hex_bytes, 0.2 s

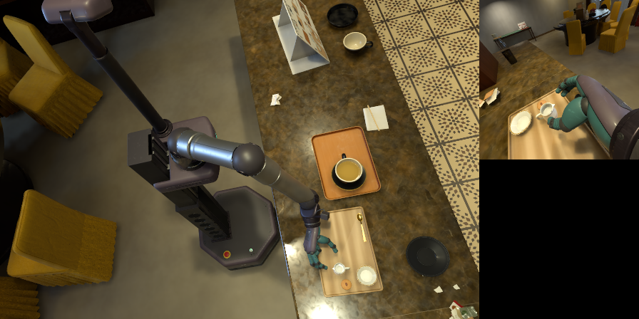R 25 1431 244, 58 65 -49, -64 0 -77, 57, tips 15 11 124, 24 83 126, 6 83 125, -10 40 66, -22 39 60. Base. Camera 1532, -19 89 42, 98 21 0

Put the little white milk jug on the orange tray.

80A7FC84280080080066C800800800800800800800800800800800800800800800800800800
